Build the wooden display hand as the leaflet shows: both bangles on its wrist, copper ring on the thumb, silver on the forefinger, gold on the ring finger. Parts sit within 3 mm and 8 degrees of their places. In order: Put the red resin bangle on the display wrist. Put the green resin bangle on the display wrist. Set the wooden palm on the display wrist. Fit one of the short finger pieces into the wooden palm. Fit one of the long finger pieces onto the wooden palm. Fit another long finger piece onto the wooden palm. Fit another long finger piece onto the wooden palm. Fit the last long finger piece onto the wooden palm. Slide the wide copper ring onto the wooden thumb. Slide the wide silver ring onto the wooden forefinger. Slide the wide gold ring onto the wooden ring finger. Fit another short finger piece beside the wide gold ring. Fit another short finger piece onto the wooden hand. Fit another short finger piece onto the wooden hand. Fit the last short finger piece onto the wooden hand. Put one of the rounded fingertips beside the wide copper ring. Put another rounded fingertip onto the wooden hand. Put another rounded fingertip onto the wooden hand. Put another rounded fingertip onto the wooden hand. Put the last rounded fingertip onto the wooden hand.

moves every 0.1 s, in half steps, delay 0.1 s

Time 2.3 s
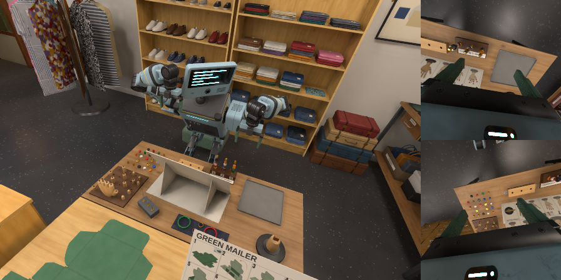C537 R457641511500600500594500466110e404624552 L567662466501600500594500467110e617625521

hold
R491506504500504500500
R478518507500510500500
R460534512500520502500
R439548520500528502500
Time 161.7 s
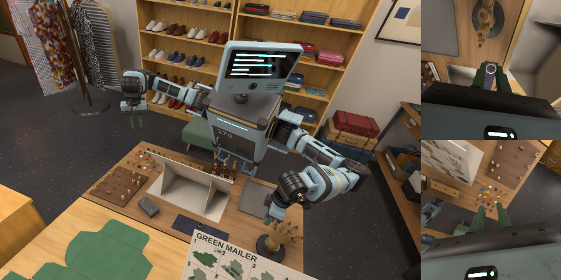C537 R423642461500600500405500469026e420611534 L574667357490599505460500408022e647625383

L599464486501502504500
L599476486501502502500
L595488485501502502500
L569506489501502502500
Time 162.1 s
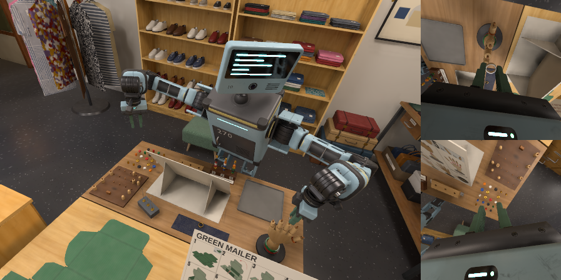C537 R424642461500600500405500469026e420611534 L595659354487599506459500409022e661625393

L536520495
L513518499
hold
L500500500
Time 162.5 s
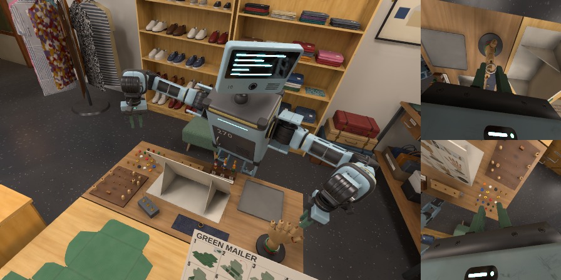C537 R423642460500600500405500469026e420611534 L602662353486599506458500409022e667627398

hold
hold
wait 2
L496510501502500500500
L492522500
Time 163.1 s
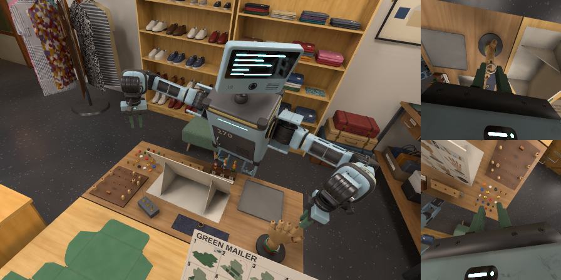C537 R424642461500600500405500469026e420611534 L602662353486599506458500409022e667627398

L492526500501500502500
L496526501
L495530503e505500503
L495534503e502496500
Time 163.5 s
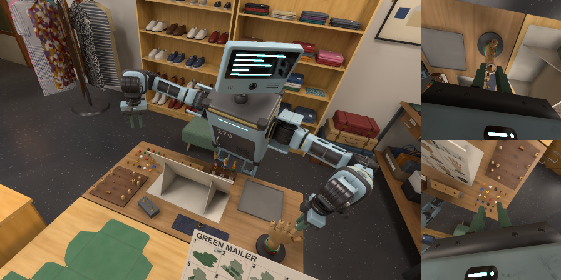C537 R424642460500600500405500469026e420611534 L601668353485599508458500409022e667628398

L496536501e501502502
L496536501
L493536502
L493534502
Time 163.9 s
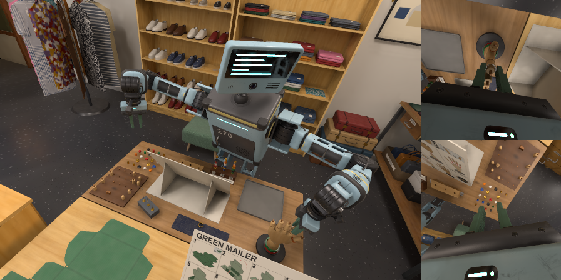C537 R424642460500600500405500469026e420611534 L600676354485599507458500409022e668629398

L498528501
L500520500
L500510500
L500504500
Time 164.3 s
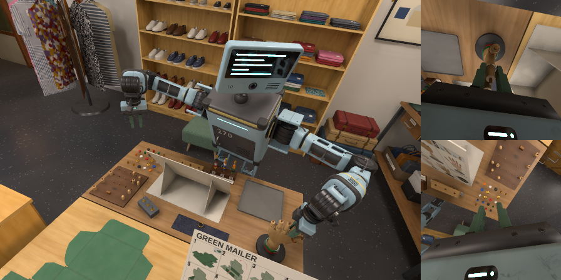C537 R424642461500600500405500469026e420611534 L599681354485599507458500409022e668630398

hold
hold
L500500500
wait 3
L500500500500500500510
L500500500500500500509
hold
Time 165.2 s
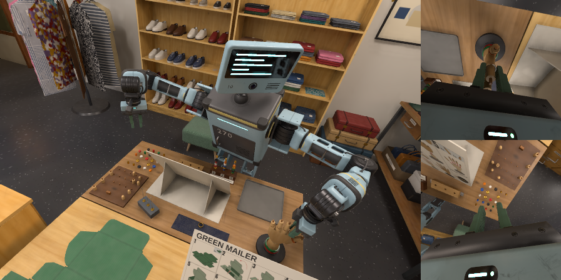C537 R424642461500600500405500469026e420611534 L599681354485599507458500409027e668630398

hold
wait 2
L504480499
L507458498
L509440496
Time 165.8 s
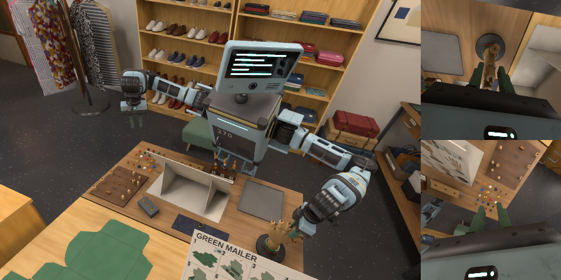C537 R424642460500600500405500469026e420611534 L600680354485599507458500409031e668630398

L503430495500502500500
L477430492500508498500
L445438490500512498500
L414460490500516500500
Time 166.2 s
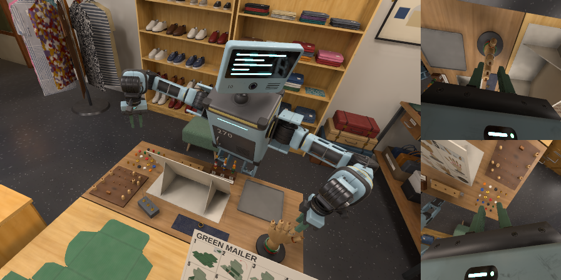C537 R424641461500600500405500469026e420611534 L599665353485599508456500410031e665627396

L397482492500516500500e427478448
L390498494500516500500
L391506497500516500500
L394518504500516500500
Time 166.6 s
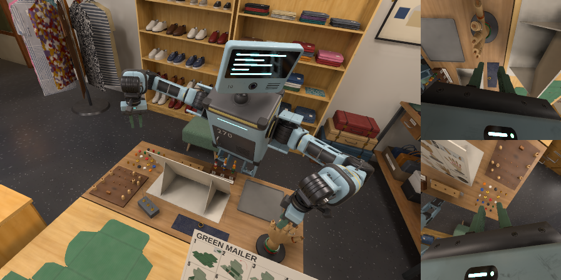C537 R423642460500600500405500469026e420610534 L578660351487599509445501416031e649623385

L396528511500514502500
L400538520500514502500e428502475
L404546527500516500500
L411552535498516500500
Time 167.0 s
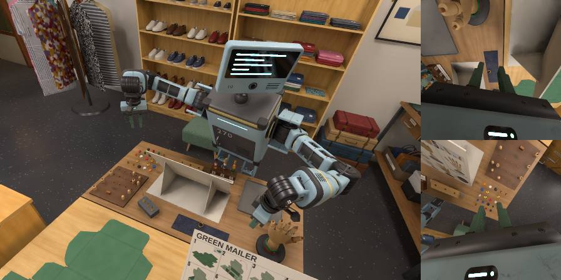C537 R423642460500600500405500469026e420610534 L555666353488599511436501423031e632623377

L417560541500516502500
L423564544500516502500
L428568546500514502500
L432570549500514502500e443526496
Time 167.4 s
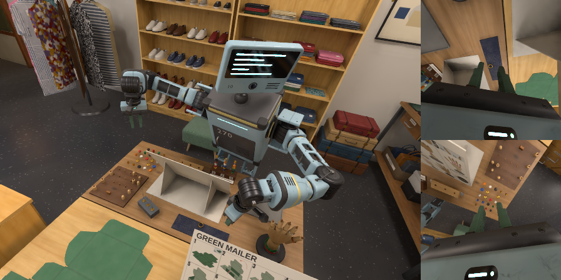C537 R424642460500600500405500469026e420610534 L537678361489599512427501432031e617628374

L434572549500516500500e440526499
L436574548500516500500e437534503
L439578546501516502500e441538505
L445584544501516502500
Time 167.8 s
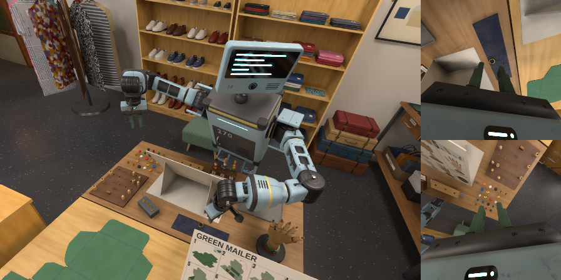C537 R423641461500600500405500469026e420611534 L522694372491599514420501441031e603635374

L453584538500514502500
L468568527500510502500
L485554517500506500500
L496530507
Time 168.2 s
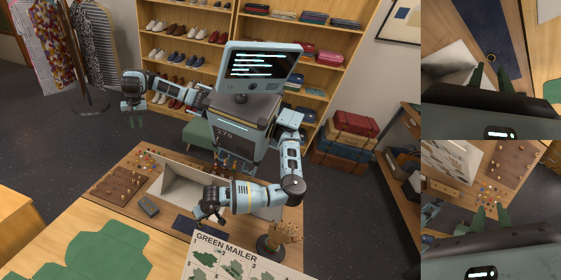C537 R423642461500600500405500469026e420611534 L512711380491598515414500449031e593644376

hold
hold
hold
hold
L500514498
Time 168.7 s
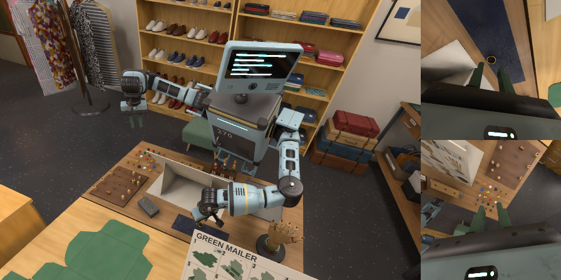C537 R424642461500600500405500469026e420611534 L512715381492598515413500450031e592646377

L500530498
L500538500
L500532500
L500520500
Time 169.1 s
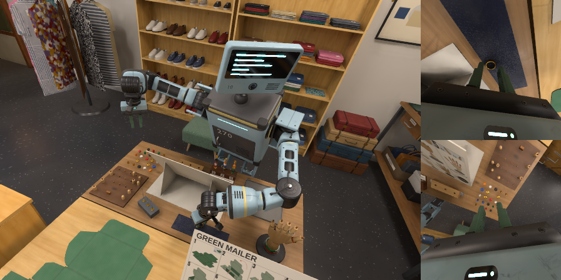C537 R424642460500600500405500469026e420611534 L512721381492598515413500450031e591649377

hold
hold
hold
L500500500500500500469
hold
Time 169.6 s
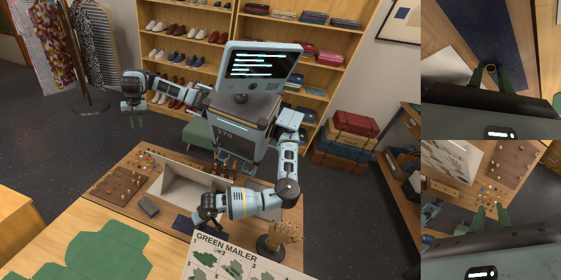C537 R424642461500600500405500469026e420611534 L512723381492598515413500450031e591650378

hold
hold
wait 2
L505480495500498500500e507482496
L515458491500494500500
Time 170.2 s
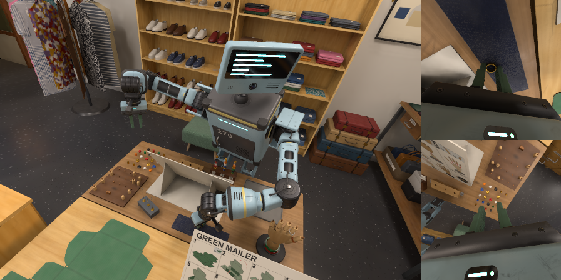C537 R424642461500600500405500469026e420611534 L512723381492598515413500450022e591650378

L533436486498488500500
L554428483499484498500
L568422478499482498500
L576428478500482498500e579456491
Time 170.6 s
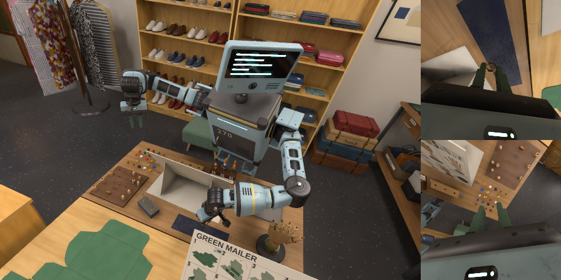C537 R423642461500600500405500469026e420611534 L518710378491599513418500443022e599643375

L580430477500482498500
L582432478500482498500
L585434476499480498500
L586436477499480498500
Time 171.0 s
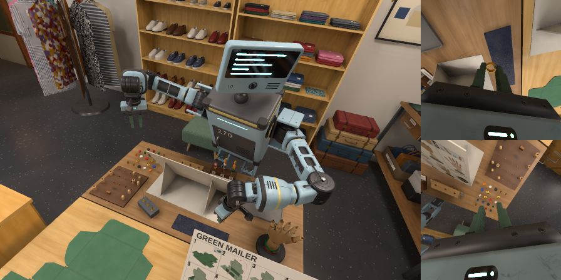C537 R423642461500600500405500469026e420610534 L535695373490599511426500432022e618635374

L586438477500482498500
L586438479500482498500e577472522
L586438479499480498500e574468527
L586438479499480498500
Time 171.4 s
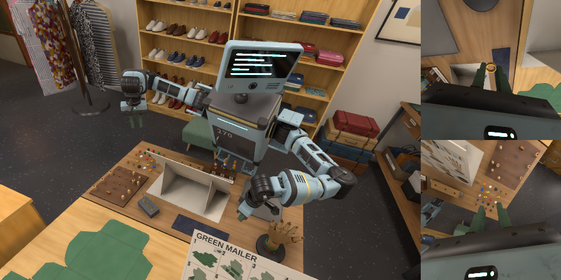C537 R424642460500600500405500469026e420611534 L554681368489599509437500422022e636629378

L586438477500482498500
L588444477500482498500
L587442475498482500500
L582450478499482498500
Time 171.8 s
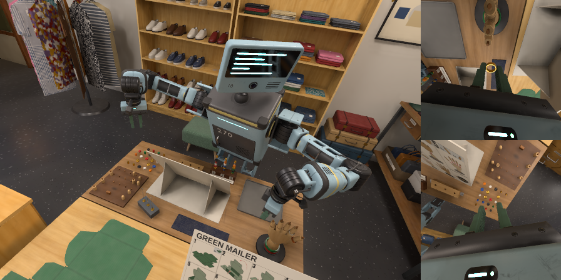C537 R423642460500600500405500469026e420610534 L573668363489599507449500414022e651625385

L560474484500486498500
L535496491500492500500
L516506496
hold
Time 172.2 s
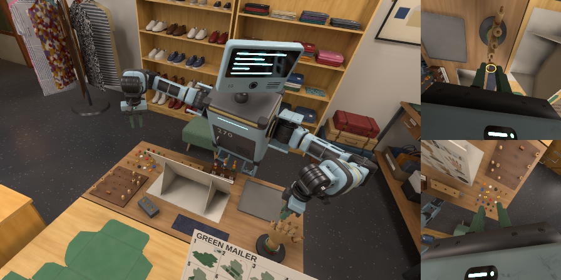C537 R424642461500600500405500469026e420610534 L586661360488599505458500409022e659625391

hold
hold
hold
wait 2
L500510500502500499500
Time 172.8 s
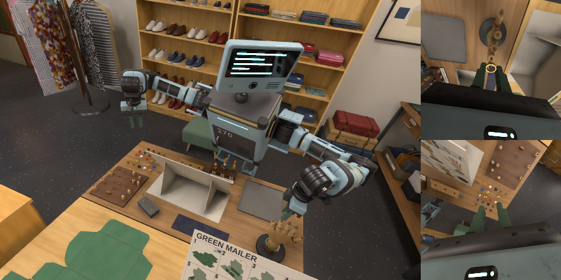C537 R424642460500600500405500469026e420610534 L587662360489599505458500409022e660625392

L500520500
L500526498
L500526498
L502530499
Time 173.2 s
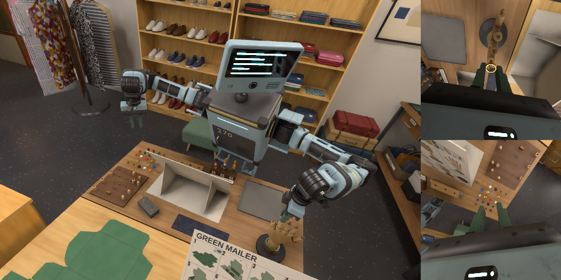C537 R423642460500600500405500469026e420610534 L587666359489599506458501409022e660626391

L502534500
L502536500
L500536498
L502538499
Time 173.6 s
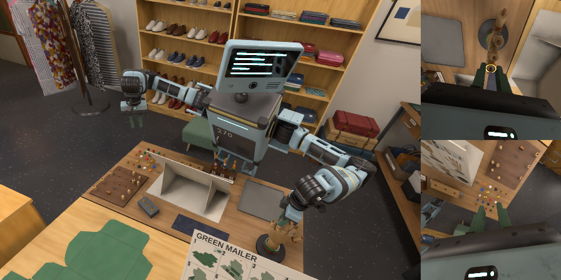C537 R424642461500600500405500469026e420610534 L587673359489599506458501409022e661628392

L502534499
L502528499
L500520500
hold
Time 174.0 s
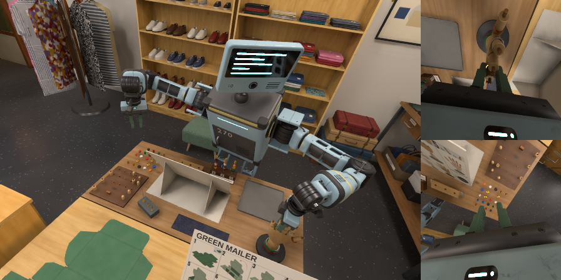C537 R424642460500600500405500469026e420610534 L588680359489599506458501409022e661630393

L500504500
hold
hold
L500500500
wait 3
L500500500500500500510
hold
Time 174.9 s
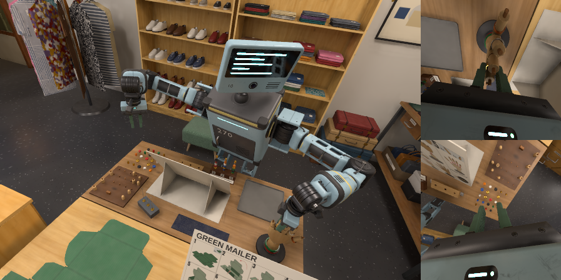C537 R424642461500600500405500469026e420610534 L588681359489599506458501409022e661630393

hold
hold
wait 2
L502480499
L505458497
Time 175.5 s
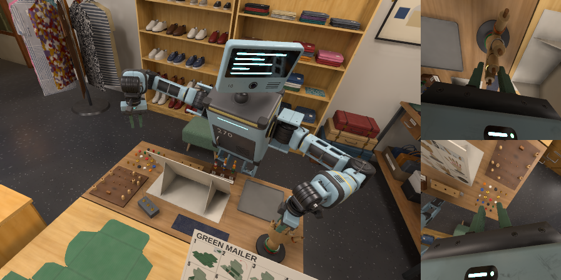C537 R424642461500600500405500469026e420610534 L588681359489599506458501409032e661630393

L507440498
L512432501499500498500
L527432525496500491500
L541442550491500485500
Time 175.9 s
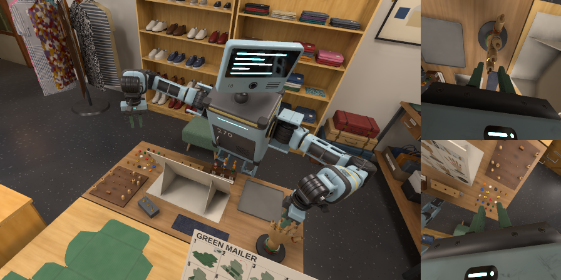C537 R424642460500600500405500469026e420610534 L589669359490599505458501409032e662627393

L540460552491500485500
L531478541495500488500
L515492522
L504498507
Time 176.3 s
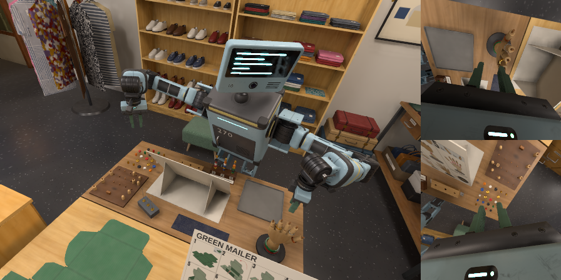C537 R424642461500600500405500469026e420610534 L597659369499600500458499409032e666626397

hold
hold
hold
B500497501
B500491503
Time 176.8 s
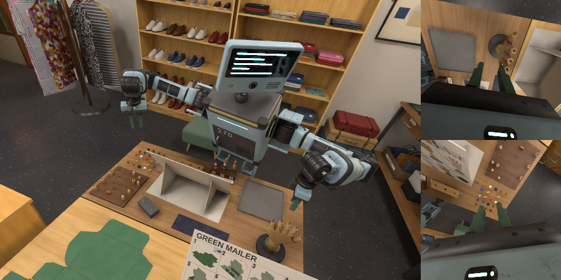C537 R424642461500600500405500469026e420610534 L598659370500600500458500409032e666626397

B501484505
B501477506
B501472508
B502469509
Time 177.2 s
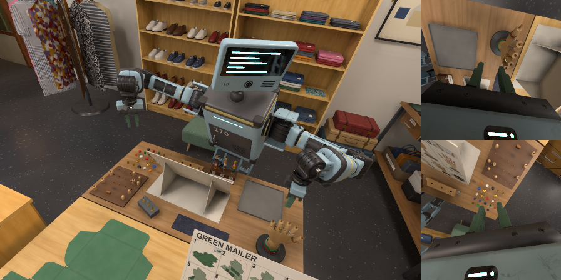C537 R417641462500600500405500467026e414610535 L593659374500600500460500408032e662626401

B502467510
B502466510
B502466510
B502467510
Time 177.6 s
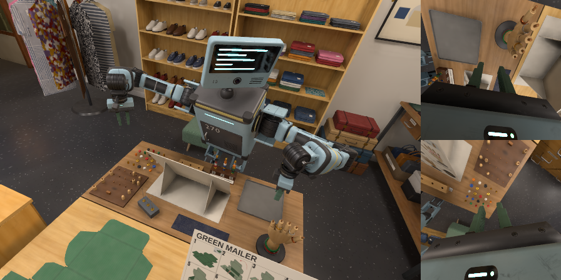C537 R406642464500600500406500465026e401610537 L584659381500600500462500407032e653626411

B501470509
B501475507
B501480506
B501486505
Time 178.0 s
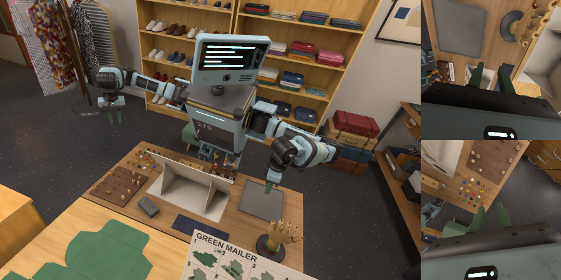C537 R395642466500600500407500462026e388610539 L576659388500600500465500406032e643626420

B501492503
hold
hold
hold
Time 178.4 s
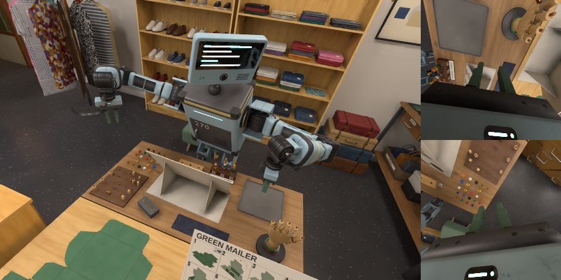C537 R393642466500600500408500462026e384610539 L574659389500600500466500406032e640626422

hold
hold
R506514493500512500500
R512528485500524500500
